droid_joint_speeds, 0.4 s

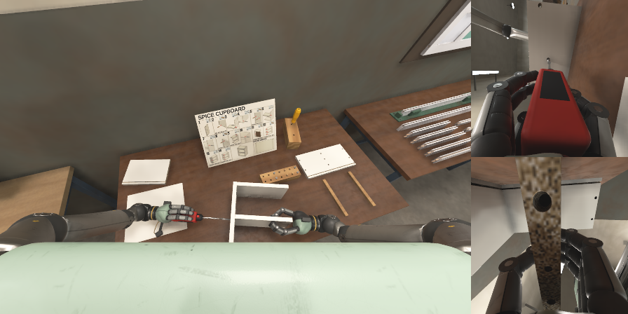R joints 26 51 -107 72 34 65 -46, 284 -157 114, 6 100 0, -100 6 -2, 9, tips 0 -12 144, 23 15 146, 0 15 146, -23 14 145. L joints 26 46 -99 57 17 78 36, 314 195 82, -4 -100 -3, 0 3 -100, 35, tips 0 27 145, 23 -25 145, 0 -26 146, -23 12 137. Torso joints 921. Base. Head 0 57. Camera 123 1 854, 54 0 -84, 0 -100 0

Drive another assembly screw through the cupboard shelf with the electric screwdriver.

[0.01, 0.00, -0.01, 0.01, 0.00, -0.01, 0.00, 1.00, 0.000, 0.000, 0.002, 0.000, -0.002, -0.004, 0.000, 0.000, 0.000, 0.000, 0.000, 0.000, 0.02, -0.02, -0.03, 0.08, -0.01, -0.09, -0.01, 0.84, 0.000, 0.000, -0.004, 0.000, 0.000, 0.000, 0.000, 0.000, 0.000, 0.000, 0.000, 0.000, 0.000, 0.000, 0.000, 0.000, 0.00, 0.00]
